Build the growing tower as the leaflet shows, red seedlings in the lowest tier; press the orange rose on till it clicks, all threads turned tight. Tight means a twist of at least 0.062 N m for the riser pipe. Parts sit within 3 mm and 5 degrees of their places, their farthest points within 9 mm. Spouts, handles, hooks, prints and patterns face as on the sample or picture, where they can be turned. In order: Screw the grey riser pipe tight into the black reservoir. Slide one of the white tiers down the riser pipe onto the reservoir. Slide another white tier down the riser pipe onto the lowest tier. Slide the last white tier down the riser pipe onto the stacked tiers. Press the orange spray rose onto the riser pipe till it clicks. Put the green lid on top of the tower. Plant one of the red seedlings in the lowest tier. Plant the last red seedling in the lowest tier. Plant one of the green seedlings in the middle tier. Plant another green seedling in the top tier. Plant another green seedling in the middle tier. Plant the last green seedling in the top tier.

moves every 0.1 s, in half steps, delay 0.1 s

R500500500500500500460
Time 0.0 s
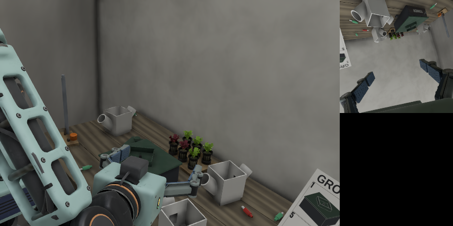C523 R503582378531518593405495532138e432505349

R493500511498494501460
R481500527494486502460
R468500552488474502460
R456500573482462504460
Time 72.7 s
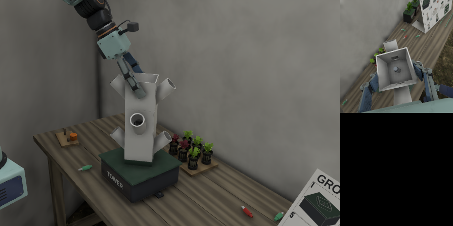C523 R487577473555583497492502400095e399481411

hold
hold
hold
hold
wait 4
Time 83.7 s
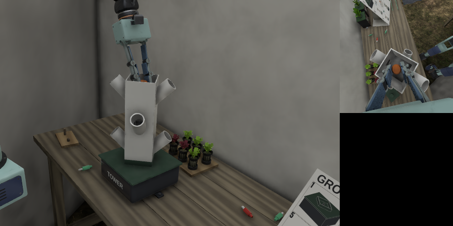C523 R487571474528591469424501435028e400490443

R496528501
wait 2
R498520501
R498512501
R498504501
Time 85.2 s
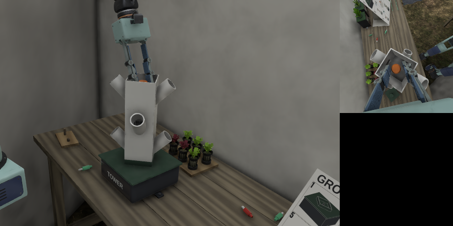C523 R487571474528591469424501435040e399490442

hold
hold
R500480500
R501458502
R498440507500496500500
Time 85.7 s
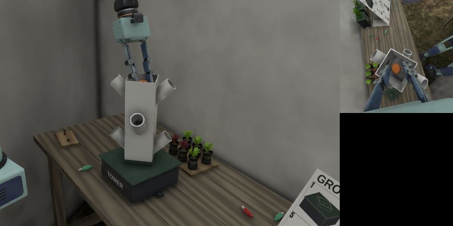C523 R487568474528591469424501435040e399489441

R496430520500492500500
R489434552499482498500
R482452583497472499500
R476488604495464497500
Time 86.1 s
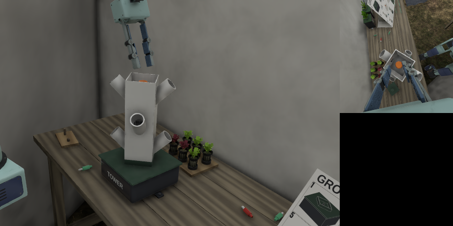C523 R485553482531591472431501428040e399490442

R476528602497464497520
R478562591499464496500
R482584575499464498500
R486598561499466498500
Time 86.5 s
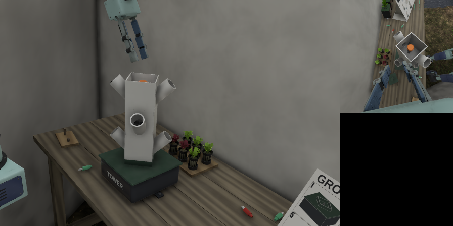C523 R480561503540589479453500412055e397494449

R487604550501466496500
R487612546501464496500
R489610539501466497500
R491612537501466497500
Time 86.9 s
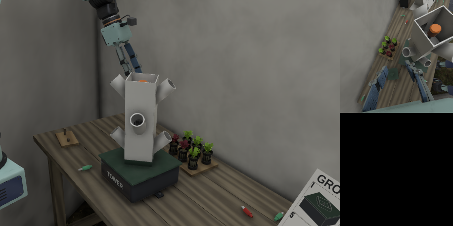C523 R477584514546588489477500403060e395497455

R491614532501464497500
R493612530501464497500
R494612527501466497500
R491616526503466497500
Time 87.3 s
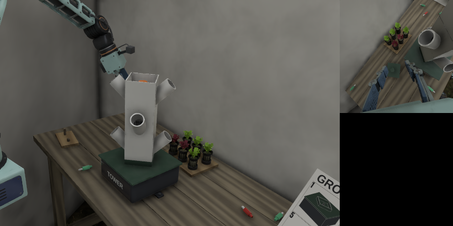C523 R476609521549587502504500400060e395503462

R493610523503466497500
R494602521501468497500
R495594518501472497500
R496572514501478497500
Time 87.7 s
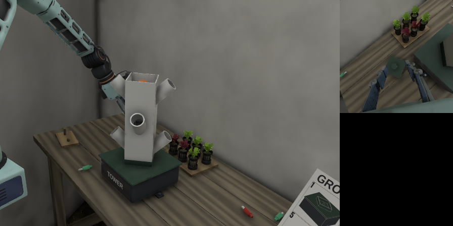C523 R474633527549586514529500404060e397512472

R496548508502484499500
R497526503
hold
hold
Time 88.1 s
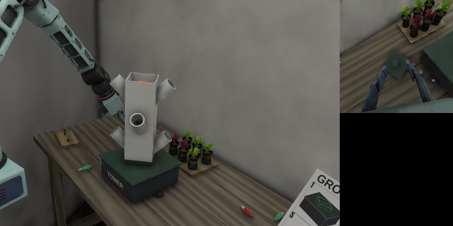C523 R474642528548586519538500407060e398516474

hold
hold
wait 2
R508512506
R516524512
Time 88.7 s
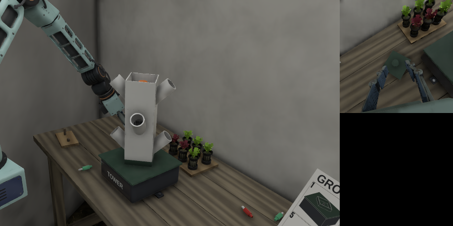C523 R474642529548586519538500407060e399516475

R521534512499500498500
R520534510
R515530508
R513524507
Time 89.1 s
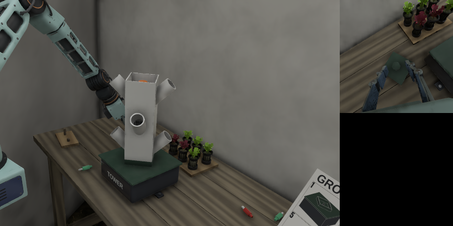C523 R478649531548585519538499407060e402523479

R512520505
R509518503
R505510503
hold
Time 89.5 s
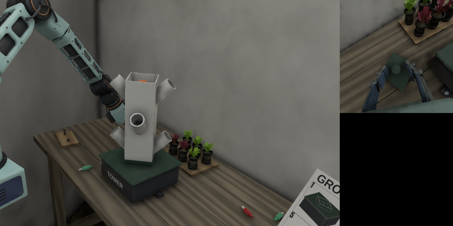C523 R480654532548585519538499407060e404526481

hold
R500500500500500500461
hold
hold
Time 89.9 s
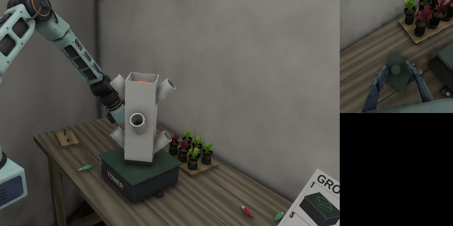C523 R480654532548585519538499407050e404526481

hold
hold
hold
hold
